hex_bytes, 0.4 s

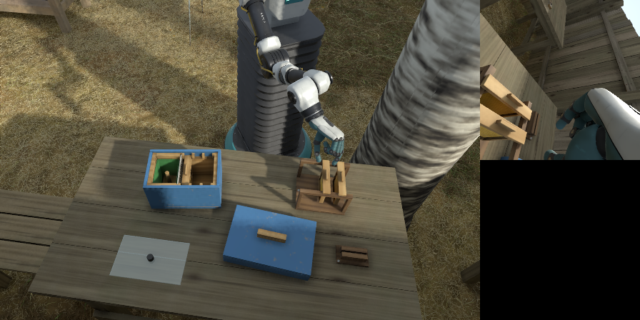R 276 822 620, -8 82 -56, 92 -16 -35, 18, tips 15 23 124, 15 70 126, 7 43 74, -10 40 66, -21 40 59. Base. Camera 1037, 1 80 60, 100 -1 0

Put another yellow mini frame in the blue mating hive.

9C886594B7CC7FF619CF0800800800800800800800800800800800800800800800800800800
